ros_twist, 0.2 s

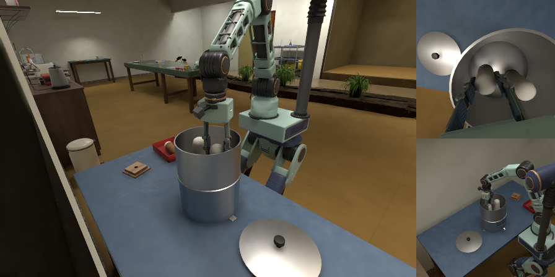R 471 147 246, -1 0 -100, 48 -88 0, 49. Base. Camera 867 609 593, -55 -71 -43, -78 63 -4

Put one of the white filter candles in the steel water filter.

twist: {linear: {x: 0.002, y: -0.001, z: -0.001}, angular: {x: 0.00, y: 0.00, z: 0.00}}
gripper: {position: 0.062}
cmd_vel: {linear: {x: 0.000, y: 0.000}, angular: {z: 0.00}}
